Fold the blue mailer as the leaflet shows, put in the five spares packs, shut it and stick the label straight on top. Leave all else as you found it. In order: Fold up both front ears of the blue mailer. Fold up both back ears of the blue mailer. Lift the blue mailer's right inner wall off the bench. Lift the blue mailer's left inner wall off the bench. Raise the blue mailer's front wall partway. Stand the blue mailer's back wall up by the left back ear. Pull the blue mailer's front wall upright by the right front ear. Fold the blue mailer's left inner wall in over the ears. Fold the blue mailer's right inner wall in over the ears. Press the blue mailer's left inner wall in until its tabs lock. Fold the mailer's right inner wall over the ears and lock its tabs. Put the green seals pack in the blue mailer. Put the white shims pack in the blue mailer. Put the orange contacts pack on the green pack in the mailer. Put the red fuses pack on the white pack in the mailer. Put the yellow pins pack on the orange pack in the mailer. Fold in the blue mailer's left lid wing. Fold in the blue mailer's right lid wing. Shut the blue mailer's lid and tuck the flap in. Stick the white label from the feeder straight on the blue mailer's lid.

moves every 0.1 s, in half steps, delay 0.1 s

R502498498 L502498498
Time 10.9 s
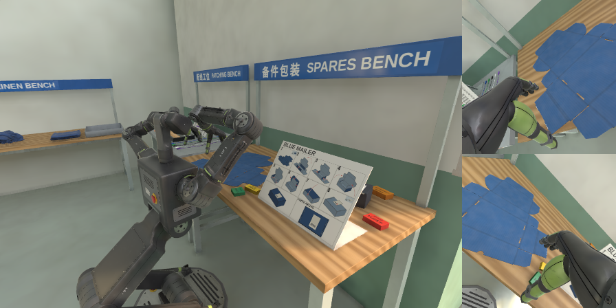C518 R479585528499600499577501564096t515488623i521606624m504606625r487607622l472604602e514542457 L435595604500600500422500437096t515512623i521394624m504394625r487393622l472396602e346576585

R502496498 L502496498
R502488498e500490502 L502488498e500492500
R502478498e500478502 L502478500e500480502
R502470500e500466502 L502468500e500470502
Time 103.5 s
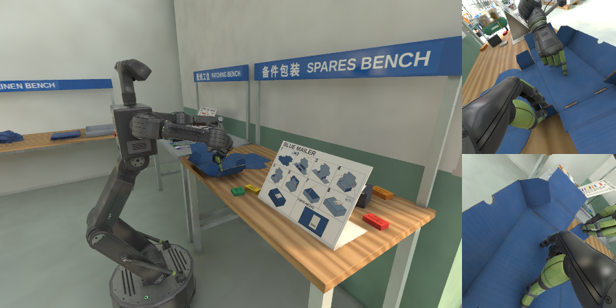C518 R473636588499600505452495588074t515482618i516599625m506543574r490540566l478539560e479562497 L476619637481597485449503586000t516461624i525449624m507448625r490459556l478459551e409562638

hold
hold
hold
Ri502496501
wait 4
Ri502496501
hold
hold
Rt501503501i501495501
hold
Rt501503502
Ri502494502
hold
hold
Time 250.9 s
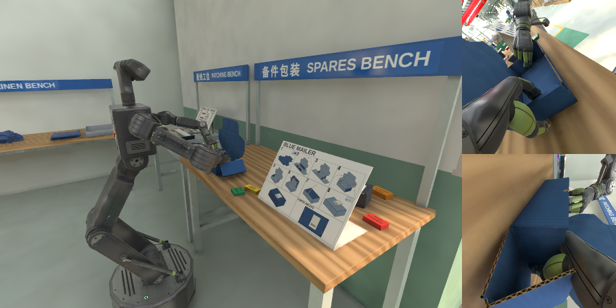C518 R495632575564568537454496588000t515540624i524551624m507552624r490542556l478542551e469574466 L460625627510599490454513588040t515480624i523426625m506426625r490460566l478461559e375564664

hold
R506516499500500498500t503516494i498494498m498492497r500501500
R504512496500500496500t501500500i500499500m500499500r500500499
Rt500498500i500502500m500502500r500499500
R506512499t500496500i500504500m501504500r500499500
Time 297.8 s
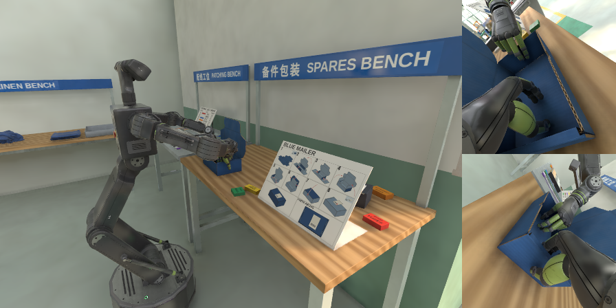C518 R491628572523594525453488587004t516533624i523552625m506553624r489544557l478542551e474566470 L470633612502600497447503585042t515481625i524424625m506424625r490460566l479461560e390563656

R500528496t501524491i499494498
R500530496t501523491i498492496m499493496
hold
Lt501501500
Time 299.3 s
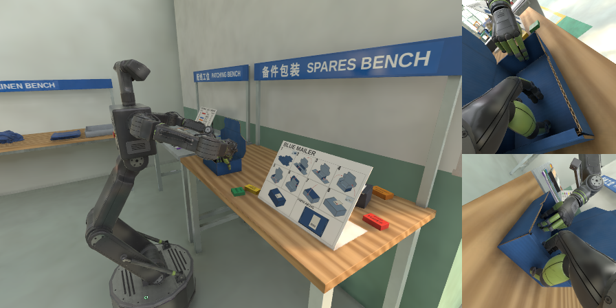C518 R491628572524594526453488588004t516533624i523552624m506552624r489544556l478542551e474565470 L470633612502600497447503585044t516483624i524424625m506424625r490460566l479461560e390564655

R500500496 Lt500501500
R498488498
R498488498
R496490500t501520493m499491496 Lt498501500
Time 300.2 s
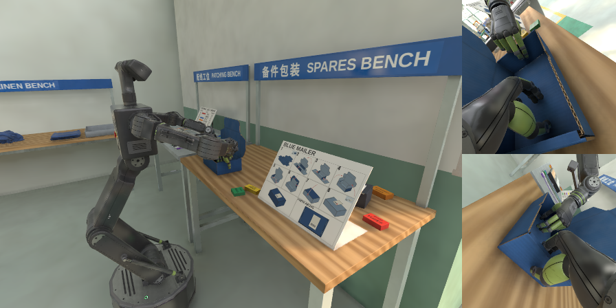C518 R491627571522594525453487588004t516534624i523554625m506554625r490544556l478542551e474565470 L470633612502600497447503585044t516483624i524424625m506424625r490460566l479461560e390563656

R498488500496500498500t500501500i500500501m500499500 Lt497500501
R496486502t500498500i500502500m500502500
Rt500496500i500504500m500504500
R498496500t500490500i501512500m500513500r500499502l500499501
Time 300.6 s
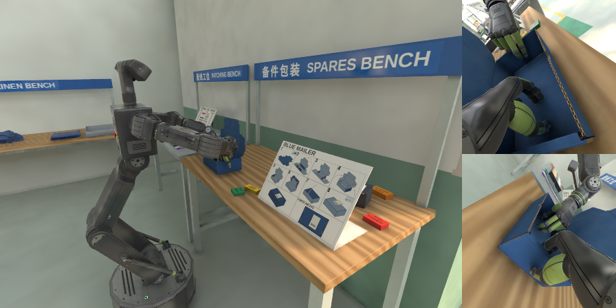C518 R491625571523594524453489588010t516531624i523556625m506556625r490543556l478542551e475563470 L470633612502600497447503585043t514482625i524424625m506424625r490460566l479461560e390563656

Rt499481499i500517500m500519500r500497503l501498505
Rt499487500i500517500m500517500r500498506l500499503 Lt499501499
Rt499494500r500499503l501498505
Rr500500502l501499504
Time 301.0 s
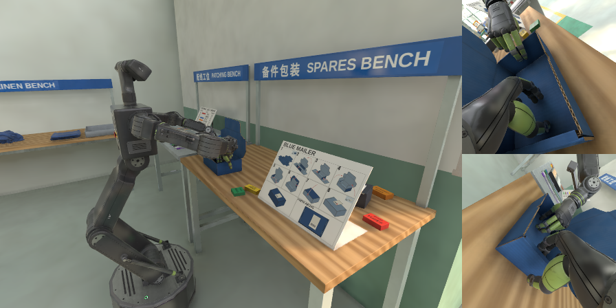C518 R491625571523594524453489588044t515516624i523575625m506575625r490541561l478540555e475563470 L470633612502600497447503585044t514483624i524424625m506424625r490460566l479461560e390563656

Rr500500502
hold
R498498500r500500502l500500502
Rr500500502
Rr500500502 Lt500500501
Rr500500502
hold
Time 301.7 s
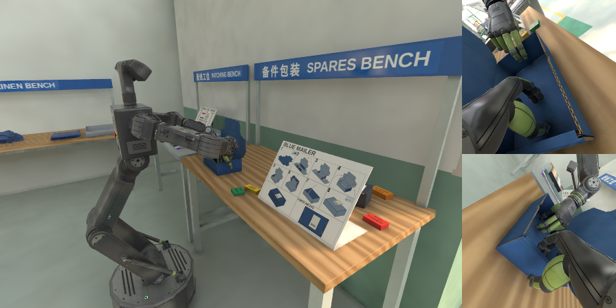C518 R491625571523594524453489588044t515517624i523576625m506576625r490541565l478539560e474563470 L470633612502600497447503585044t515483625i524424625m506424625r490460566l479461560e390563656

hold
Lt500500499
hold
R496498500
hold
R496498500 Lt500499500
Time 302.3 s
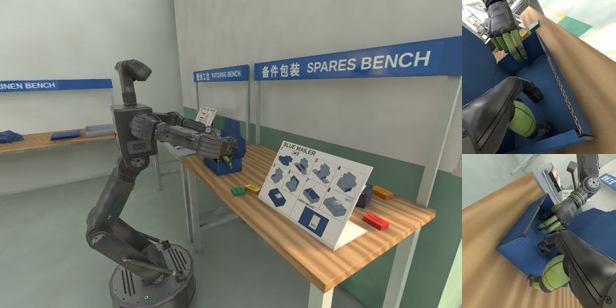C518 R491625571523594524453489588044t515517624i523576625m506576625r490541566l478539560e474563470 L470633612502600497447503585044t515483624i524424625m506424625r490460566l479461560e390563656

hold
hold
R492470499491500507500 L498468498
R488442495485498515500 L498436498
R485422489482498519500 L498418498e497458510
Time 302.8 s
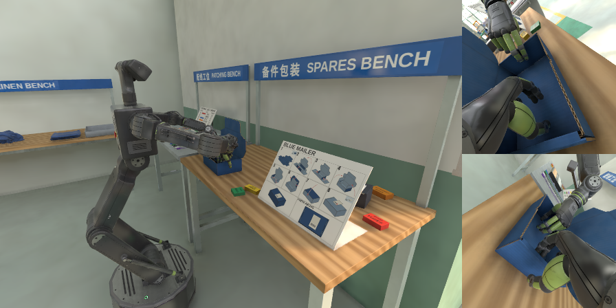C518 R490620571518597519453492588044t515517624i523576625m506576625r490541566l478539560e475560471 L470627612502600497447503585043t515482624i524424625m506424625r490460566l479461560e389560657

R486418475480500522500 L494418501e497452510
R496420450486510523500 L491410509
R508434426492520521500e484466450 L483406517498500500500
R512450429495522516500 L459410529492494495500
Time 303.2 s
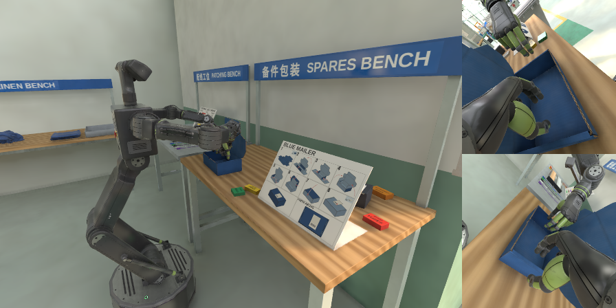C518 R489606563504600509459494591044t515517624i523576625m506576625r490541566l478539560e476554469 L469611613502600497447504585043t515482624i524424625m506424625r490460566l479461560e388552659

R509466447497518512500 L435422537487490491500
R502482472 L420434547485488489500
L422440546483488489500e395492533
L447460530489492493500
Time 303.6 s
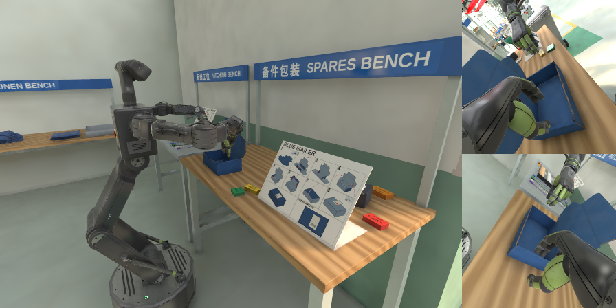C518 R490599553498600507469493595044t515517624i523576625m506576625r490541566l478539560e472550459 L456595621510599489442515580043t515482624i524424625m506424625r490460566l479461560e370547667

L479482512494496497500
L496498500
hold
L498498498
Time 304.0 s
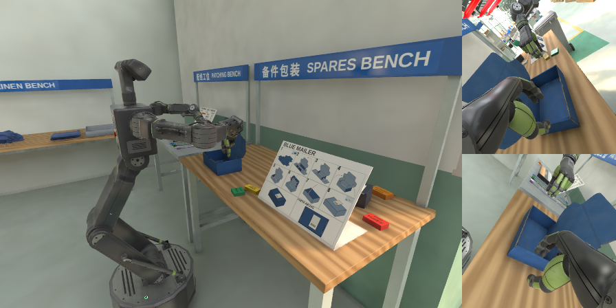C518 R491600553498600507469493595044t515517624i523576625m506576625r490541566l478539560e472550460 L452591624512598485440519577043t515482624i524424625m506424625r490460566l479461560e360547670

hold
hold
hold
L498498500
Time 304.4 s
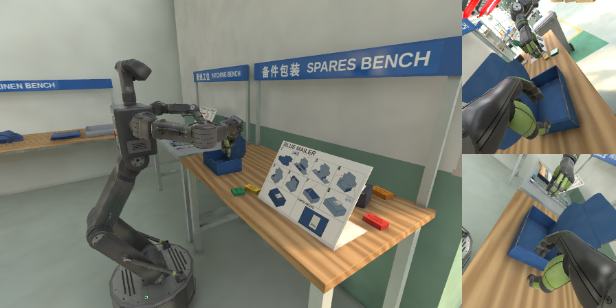C518 R490600553498600507469493595044t515517624i523576625m506576625r490541566l478539560e472550459 L452591624512598485440519577043t515482624i524424625m506424625r490460566l479461560e360547670

L498498502
hold
hold
hold
R510498455498502500500t500488500i501512500m500512500
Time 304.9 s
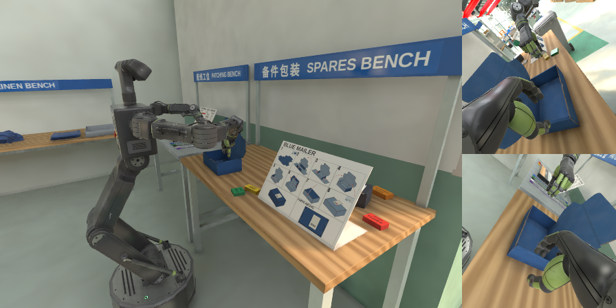C518 R490600553498600507469493595044t515517624i523576625m506576625r490541566l478539560e472550460 L451591624512598485440519577043t515482624i524424625m506424625r490460566l479461560e360547670

R522500410498504500500t500480500i501520500m500520500
R527506390498504500500
R525516392498502500500i500509500
R527526396498502500500 L498498498
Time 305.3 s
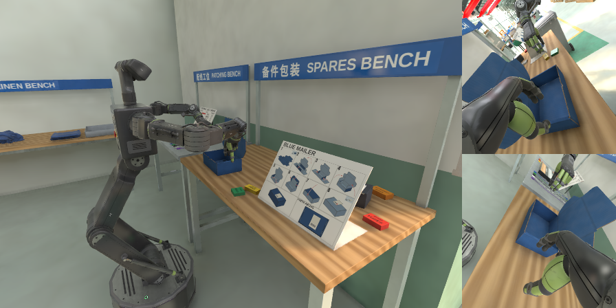C518 R496601533498600506471494596082t515498625i524596625m506596625r490541566l478539560e463550447 L451591624512598485440519577043t515482624i524424625m506424625r490460566l479461560e360547670

R527536400498502500500
R526544404496502500500
R524546412
R518540429498502498500
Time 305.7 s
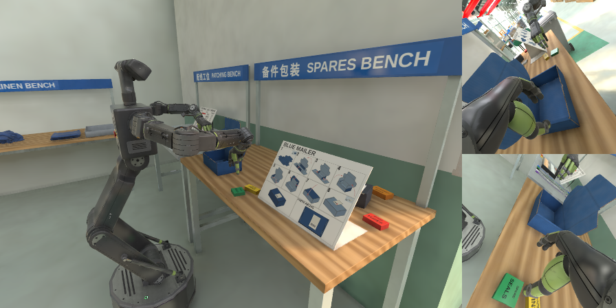C518 R501609514499600504472496596084t515497624i524596626m506596625r490541566l478539560e458551441 L452591624512598485440519577043t515482624i524424625m506424625r490460566l479461560e360547670

R510530449
R504514474
hold
R498498502
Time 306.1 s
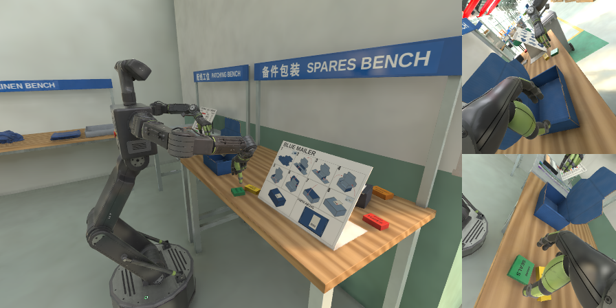C518 R503615504499600504473496596084t515497624i524596626m506596625r490541566l478539560e455551438 L452591623512598485440519577043t515482624i524424625m506424625r490460566l479461560e360547670

hold
R498504502
R496536504
R495568508
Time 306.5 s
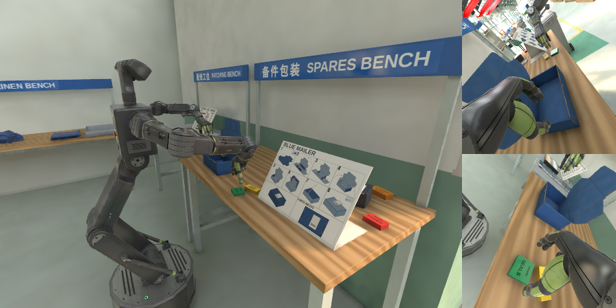C518 R503618505499600504473496596084t515497624i524596626m506596625r490541566l478539560e455552438 L451591624512598485440519577043t515482624i524424625m506424625r490460566l479461560e360547670

R497566506500502500500
R498548504e511508511
R498538502
R498534500
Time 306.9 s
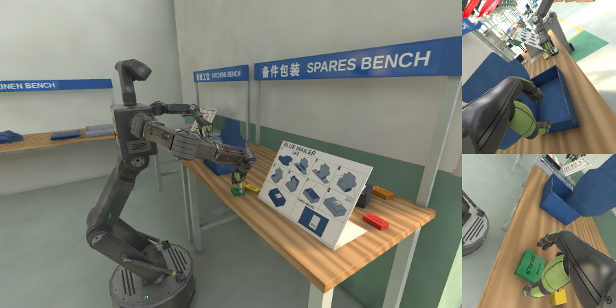C518 R503631506499600503474496596084t515497624i524596626m506596625r490541566l478539560e458555441 L452591624512598485440519577043t515482624i524424625m506424625r490460566l479461560e360547670

R496522500
hold
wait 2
Rt500505500i500496500m500495500
hold
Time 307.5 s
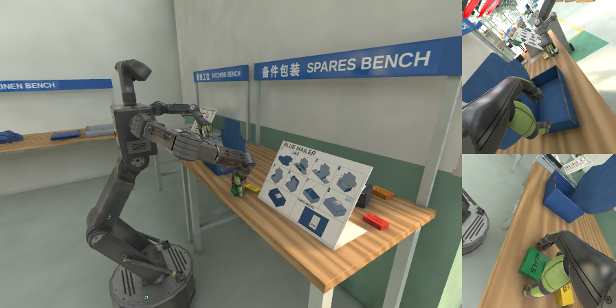C518 R503634506499600503474496596084t515497624i524596626m506596625r490541566l478539560e458556441 L452591624512598485440519577043t515482624i524424625m506424625r490460566l479461560e360547670

Rt500505500i500496500m500495500
Rt500505500i500496500m500495500
Rt500505500i500496500m500495500
Ri500496500m500495500
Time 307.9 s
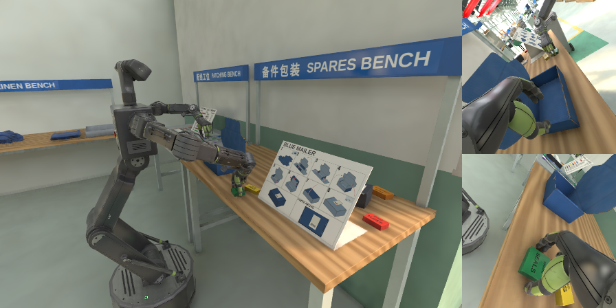C518 R503634506499600503474496596071t515504624i524590626m506589625r490541566l478539560e458556441 L452591624512598485440519577043t515482624i524424625m506424625r490460566l479461560e360547670

Rt500504500i500496500m500495500
Rt500504500i500496500m500495500
Rt500504500i500496500m500495500
Rt500504500i500496500m500495500
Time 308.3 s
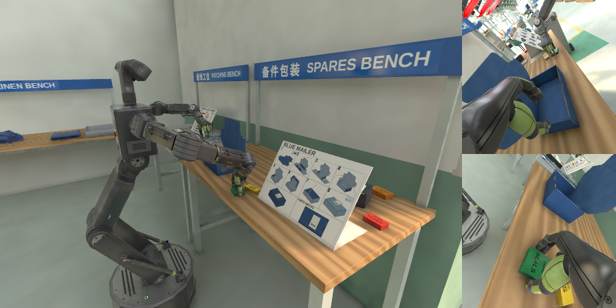C518 R503634506499600503474496596060t515509624i524585626m506583625r490541566l478539560e458556441 L452591624512598485440519577043t515482624i524424625m506424625r490460566l479461560e360547670

Rt500504500i500496500m500495500
Rt500499500i500495500m500501500
Rt500499500i500495500m500501500
Rt500501500i500500499m500499500
